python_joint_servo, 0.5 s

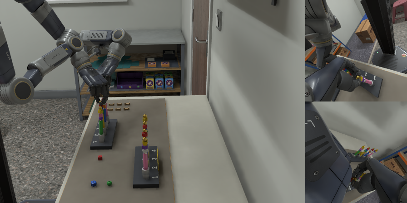R joints -7 18 -49 91 -24 -104 88, 412 -26 939, 0 0 -100, 78 -62 0, 7, tips 15 36 124, 23 57 125, 6 58 125, -10 42 56, -22 42 51. L joints 27 38 -57 72 68 -101 -97, 412 85 939, 0 0 -100, 62 78 0, 7, tips 15 -35 125, 24 -56 126, 6 -57 125, -10 -43 56, -22 -42 51. Torso joints 729. Base. Camera 631 -1271 1462, -1 92 -39, 100 0 -3
right.servo_j([-0.127, 0.321, -0.861, 1.589, -0.422, -1.822, 1.527])
right.gripper.move(0.007)
right.move_thumb(0.015, 0.036, 0.124)
right.move_index(0.023, 0.057, 0.125)
right.move_middle(0.006, 0.058, 0.125)
right.move_ring(-0.010, 0.042, 0.056)
right.move_little(-0.022, 0.042, 0.051)
left.servo_j([0.472, 0.663, -0.993, 1.264, 1.185, -1.763, -1.693])
left.gripper.move(0.007)
left.move_thumb(0.015, -0.035, 0.125)
left.move_index(0.024, -0.056, 0.126)
left.move_middle(0.006, -0.057, 0.125)
left.move_ring(-0.010, -0.043, 0.056)
left.move_little(-0.022, -0.042, 0.051)
torso.move(0.729)
base.move(0.000, 0.000, 0.000)

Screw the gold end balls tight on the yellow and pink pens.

right.servo_j([0.242, 0.049, -0.917, 1.805, -0.341, -1.318, 0.643])
right.gripper.move(0.016)
right.move_thumb(0.015, 0.031, 0.124)
right.move_index(0.023, 0.062, 0.125)
right.move_middle(0.006, 0.062, 0.125)
right.move_ring(-0.010, 0.040, 0.060)
right.move_little(-0.021, 0.040, 0.054)
left.servo_j([0.711, 0.370, -0.967, 1.575, 0.913, -1.544, -1.182])
left.gripper.move(0.018)
left.move_thumb(0.015, -0.031, 0.124)
left.move_index(0.024, -0.064, 0.126)
left.move_middle(0.006, -0.064, 0.126)
left.move_ring(-0.010, -0.041, 0.062)
left.move_little(-0.021, -0.039, 0.055)
